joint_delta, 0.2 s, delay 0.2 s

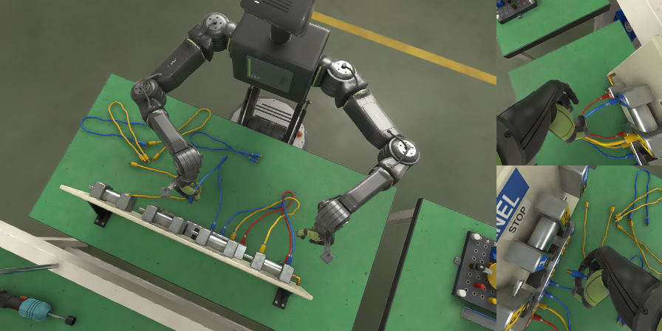R joints 90 22 -73 82 -108 101 -24, 583 -68 1037, 32 54 -77, 2 -82 -57, 2, tips 18 34 106, 19 57 108, 7 45 62, -10 43 55, -23 42 50. L joints 105 53 -87 84 -92 98 -48, 558 314 1082, 29 -53 -80, 5 -82 57, 15, tips 17 -26 106, 17 -68 107, 6 -44 74, -10 -41 66, -21 -39 59. Torso joints 399. Base. Camera 642 158 2110, -22 -9 -97, -39 92 0

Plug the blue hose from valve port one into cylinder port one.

R513468494417496492465498t501510495i502490494m500501500r500500500l500500500 L500500500500500500500499t500500500i500500500m499500500r500500499l500500500
